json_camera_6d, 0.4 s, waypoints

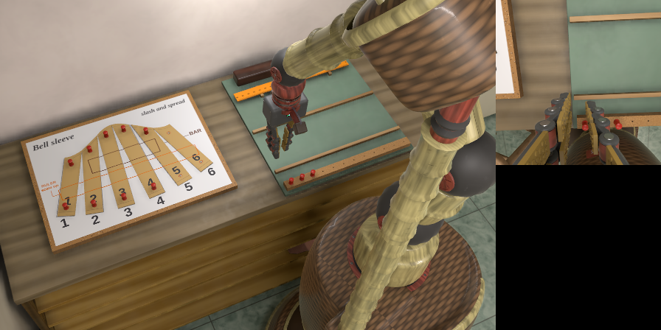R 78 -48 1466, -4 56 82, 91 -32 26, 19. Base. Camera 1291, 3 -57 -82
{"arm": {"position": [0.078, -0.048, 1.466], "rotation": [-0.406, -0.762, 0.504, 0.913, -0.317, 0.258], "gripper": 0.019}, "base": [0.000, 0.000, 0.000]}

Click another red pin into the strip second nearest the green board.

{"arm": {"position": [0.168, -0.005, 1.481], "rotation": [-0.406, -0.759, 0.509, 0.913, -0.322, 0.249], "gripper": 0.019}, "base": [0.000, 0.000, 0.000]}
